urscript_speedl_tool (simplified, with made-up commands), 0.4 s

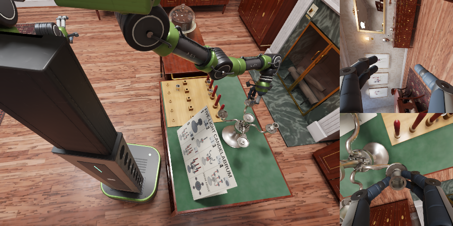R 495 799 597, -4 100 -2, 11 3 99, 19, tips 0 -18 144, 12 19 146, -12 18 145. L -559 584 926, -12 18 98, 2 98 -18, 80, tips 0 49 146, 12 -48 147, -12 -48 147. Base. Camera 1817, 2 85 53, 100 -2 0

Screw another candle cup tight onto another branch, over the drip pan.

right: speedl(in_tool([-0.001, 0.000, -0.001, 0.00, 0.00, 0.00]), a=5)
right: rq_move(196)
right: set_thumb([0.000, -0.043, 0.013])
right: set_index([0.000, 0.039, 0.009])
right: set_middle([0.000, 0.038, 0.008])
left: speedl(in_tool([0.000, 0.000, 0.000, 0.00, 0.00, 0.00]), a=5)
left: rq_move(93)
left: set_thumb([0.000, 0.000, 0.000])
left: set_index([0.000, 0.000, 0.000])
left: set_middle([0.000, 0.000, 0.000])
set_base([0.000, 0.000, 0.000])
